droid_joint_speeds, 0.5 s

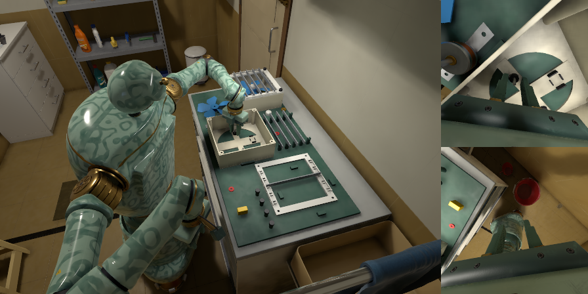R joints 133 63 -97 132 151 -117 118, 387 -251 993, 1 -1 -100, -17 -98 1, 38. L joints 67 80 -56 137 122 -113 -21, 369 326 857, 0 0 -100, 92 -39 0, 26. Torso joints 211. Base. Camera 549 -506 1659, -20 65 -73, 97 25 -4

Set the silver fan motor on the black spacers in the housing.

[0.00, 0.00, 0.00, 0.00, 0.00, 0.00, 0.00, 0.66, 0.55, -0.05, 0.10, -0.05, 0.89, -0.63, 0.45, 0.76, 0.000, 0.000, 0.000, 0.000]
